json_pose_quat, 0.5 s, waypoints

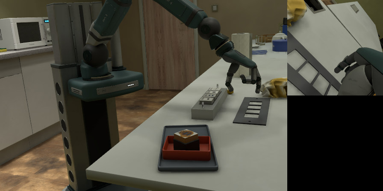R 630 255 75, 4 -7 -100, 87 49 0, 46, tips 16 6 121, 16 90 125, 6 43 74. Base. Camera 1216 -565 318, -80 55 -24, 58 81 -8
{"arm": {"position": [0.630, 0.255, 0.075], "rotation": [0.035, 0.505, 0.862, -0.020], "gripper": 0.046, "thumb": [0.016, 0.006, 0.121], "index": [0.016, 0.090, 0.125], "middle": [0.006, 0.043, 0.074]}, "base": [0.000, 0.000, 0.000]}

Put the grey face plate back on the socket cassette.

{"arm": {"position": [0.630, 0.254, 0.076], "rotation": [0.036, 0.506, 0.862, -0.021], "gripper": 0.023, "thumb": [0.016, 0.022, 0.107], "index": [0.016, 0.075, 0.108], "middle": [0.006, 0.043, 0.075]}}
